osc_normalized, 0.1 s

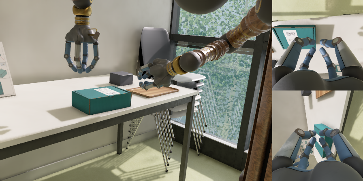R 586 -172 883, 90 -7 -44, -25 73 -64, 20, tips 0 -20 179, 20 0 179, 0 20 179, -19 0 179. L 697 99 943, 0 0 -100, -65 76 0, 28, tips 0 24 179, 24 0 179, 0 -24 179, -24 0 179. Base. Camera -200 715 1128, 66 -71 -24, -72 -69 6

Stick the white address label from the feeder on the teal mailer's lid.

done
